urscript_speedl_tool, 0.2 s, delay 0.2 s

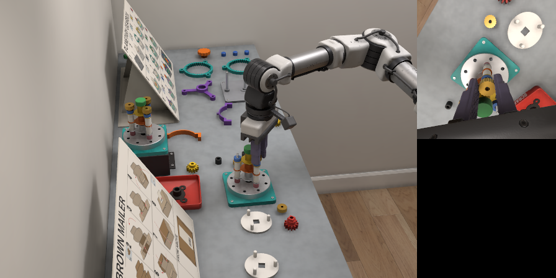R 104 814 1151, 0 100 0, -51 0 -86, 23. Base. Camera 1740, -1 55 83, 100 3 0

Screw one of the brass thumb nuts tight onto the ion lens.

speedl(in_tool([-0.002, 0.007, 0.000, 0.01, 0.01, 2.05]), a=5)
rq_move(222)
set_base([0.000, 0.000, 0.00])
